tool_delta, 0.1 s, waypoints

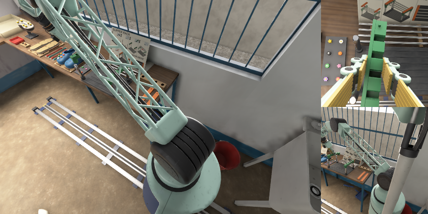R -586 594 945, 27 91 31, 79 -2 -61, 33. Base. Camera 843, 0 81 58, 100 0 0

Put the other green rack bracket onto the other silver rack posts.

R487457513507507490468 B500500500
